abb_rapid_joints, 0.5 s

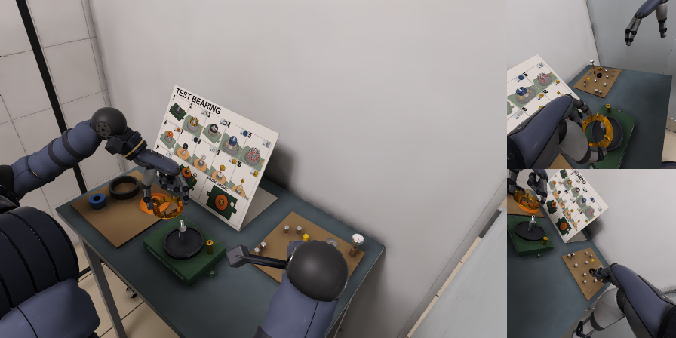R joints -16 44 41 126 68 -90 -15, 371 -422 1034, 0 -1 -100, 94 34 0, 96, tips 15 -12 123, 21 106 124, 4 106 125, -13 107 122, -28 104 102. L joints 32 11 -41 110 45 -84 18, 438 -64 995, -24 -24 -94, -70 71 0, 43, tips 15 -8 124, 15 -87 126, 6 -45 63, -10 -42 56, -22 -41 51. Torso joints 780. Base. Camera 20 -510 1568, 70 37 -62, 51 -86 6
T_ROB_R: MoveAbsJ [-16.3,43.6,40.6,126.3,68.1,-90.4,-14.5], vmax, fine, tool0;
T_ROB_R: g_MoveTo 96.0;
T_ROB_R: Set_thumb [15.0,-12.0,123.1];
T_ROB_R: Set_index [21.1,105.7,124.2];
T_ROB_R: Set_middle [4.0,106.2,125.3];
T_ROB_R: Set_ring [-12.5,106.7,121.6];
T_ROB_R: Set_little [-28.2,104.4,102.2];
T_ROB_L: MoveAbsJ [32.0,11.0,-40.6,109.9,45.3,-84.1,17.7], vmax, fine, tool0;
T_ROB_L: g_MoveTo 42.7;
T_ROB_L: Set_thumb [14.8,-8.0,124.5];
T_ROB_L: Set_index [14.9,-86.8,125.5];
T_ROB_L: Set_middle [6.1,-44.7,62.6];
T_ROB_L: Set_ring [-9.8,-41.8,56.2];
T_ROB_L: Set_little [-21.8,-41.3,51.4];
Set_torso [780.3];
Set_base [0.0,0.0,0.0];

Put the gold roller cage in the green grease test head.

T_ROB_R: MoveAbsJ [-16.3,43.6,40.6,126.2,68.2,-90.4,-14.6], vmax, fine, tool0;
T_ROB_R: Set_thumb [14.9,-11.9,123.1];
T_ROB_L: MoveAbsJ [31.9,11.3,-51.0,99.8,42.8,-69.3,18.0], vmax, fine, tool0;
T_ROB_L: g_MoveTo 27.8;
T_ROB_L: Set_thumb [15.3,-21.7,123.7];
T_ROB_L: Set_index [15.8,-72.8,125.2];
T_ROB_L: Set_middle [6.1,-44.7,62.5];
T_ROB_L: Set_ring [-10.8,-42.8,55.3];
T_ROB_L: Set_little [-21.8,-42.3,50.5];
Set_base [0.1,0.0,0.0];
